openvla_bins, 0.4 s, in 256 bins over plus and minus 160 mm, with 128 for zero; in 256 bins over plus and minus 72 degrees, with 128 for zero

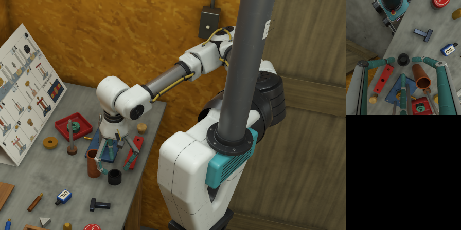R -182 157 1604, -7 75 66, -97 -19 12, 57, tips 0 -35 199, 30 18 199, -31 18 200. Base. Camera 2078, 8 -75 -66

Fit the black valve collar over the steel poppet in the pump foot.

128 131 131 128 128 128 84 128 128 128 128 128 128 128 128 128 128 128 128
